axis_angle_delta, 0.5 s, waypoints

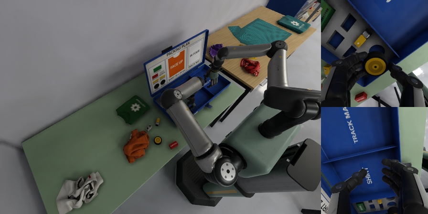R 509 -338 150, -1 0 -100, -99 13 1, 34, tips 0 -27 145, 23 25 147, 0 25 147, -23 25 147. L 474 -48 107, 1 0 -100, -74 -67 -1, 55, tips 0 39 145, 23 -25 147, 0 -33 147, -23 -25 147. Base. Camera 170 489 1053, 39 -35 -85, -64 -77 3

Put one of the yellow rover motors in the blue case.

right position: 0.0 0.0 0.0; gripper: 3.4; thumb: 0.0 0.0 0.0; index: 0.0 0.0 0.0; middle: 0.0 -0.1 0.0; ring: 0.0 -0.1 0.0
left position: -0.1 -0.1 -0.8; gripper: 4.0; thumb: 0.0 -1.3 -0.2; index: 0.0 0.8 -0.2; middle: 0.0 0.6 -0.1; ring: 0.0 0.8 -0.2
base: 0.0 0.0 0.0
